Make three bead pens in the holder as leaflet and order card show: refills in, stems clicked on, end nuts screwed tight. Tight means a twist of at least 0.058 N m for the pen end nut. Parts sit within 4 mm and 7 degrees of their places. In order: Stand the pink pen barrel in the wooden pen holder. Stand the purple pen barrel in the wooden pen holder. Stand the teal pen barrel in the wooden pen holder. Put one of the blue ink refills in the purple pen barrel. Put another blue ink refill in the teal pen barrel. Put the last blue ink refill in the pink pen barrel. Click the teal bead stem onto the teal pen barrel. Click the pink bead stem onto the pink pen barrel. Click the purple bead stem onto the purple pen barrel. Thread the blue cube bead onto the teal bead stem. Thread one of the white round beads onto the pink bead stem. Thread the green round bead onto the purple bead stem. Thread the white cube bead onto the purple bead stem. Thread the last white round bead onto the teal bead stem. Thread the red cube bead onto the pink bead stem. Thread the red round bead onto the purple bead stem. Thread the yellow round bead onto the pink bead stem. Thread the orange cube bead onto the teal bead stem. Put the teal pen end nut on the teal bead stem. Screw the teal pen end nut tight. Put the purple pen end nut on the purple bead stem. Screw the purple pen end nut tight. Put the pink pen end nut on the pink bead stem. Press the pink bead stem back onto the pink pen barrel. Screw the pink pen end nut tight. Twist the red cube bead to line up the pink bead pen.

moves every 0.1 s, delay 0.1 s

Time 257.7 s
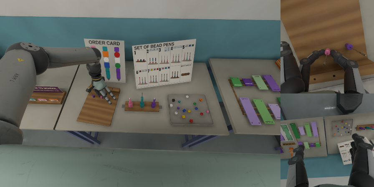C559 R628557312500600500400500504126t500425645i523574647m500574647r477574647e614480237 L433683352496596472414511549012t500516645i523400632m500487647r477400631e415566319 E502559

Lt500476487i500505504m500535478r500505504
L499497499t500477488i500507505m500533479r500507505
L499488499t500477488i500507505m500534479r500507505
L501477498501498500500i500507505r500507505
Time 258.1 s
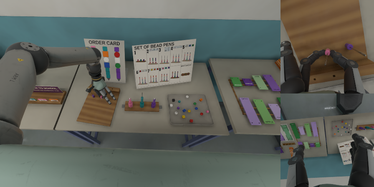C559 R628557312500600500400500504126t500425645i523574647m500574647r477574647e614480237 L433683352496596472414511549008t500515644i523405636m500489646r477405636e414566319 E502559

L511470494501488500500i500507504r500507504
L522468492501478500500r500507504
L530472490501472500500i500504502r500505503
L535475489501470499500i500505503r500506503
